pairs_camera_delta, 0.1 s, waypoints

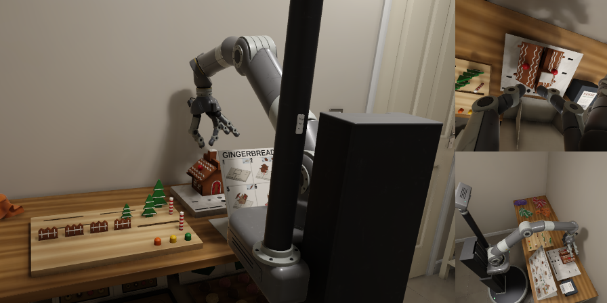R -81 -40 1487, 3 96 27, 79 -19 58, 20, tips 0 -23 176, 30 124 157, 0 21 178, -30 124 157. Base. Camera 594, 7 -96 -26

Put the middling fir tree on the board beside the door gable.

position x=-15 y=+10 z=-18 rotation rx=-1.2 ry=-6.4 rz=-4.1 grip=-9 thumb thumb_x=+0 thumb_y=+5 thumb_z=-2 index index_x=+0 index_y=-6 index_z=+5 middle middle_x=+0 middle_y=-7 middle_z=-3 ring ring_x=+0 ring_y=-6 ring_z=+5 | base forward=+0 left=+0 turn_left=+0.0
